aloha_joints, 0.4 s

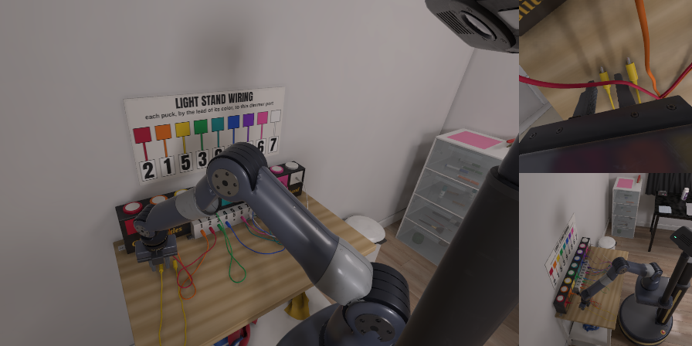R joints -34 61 64 -11 47 53, 571 307 24, 20 -4 -98, -21 -98 -1, 30. Torso joints 445. Base. Camera -84 386 712, 73 -49 -49, -53 -85 5
[-0.594, 1.066, 1.122, -0.198, 0.813, 0.931, 0.28, 0.445, 0.000, 0.000, 0.000]

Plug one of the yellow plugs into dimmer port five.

[-0.596, 1.086, 1.113, -0.203, 0.809, 0.941, 0.28, 0.445, 0.000, 0.000, 0.000]
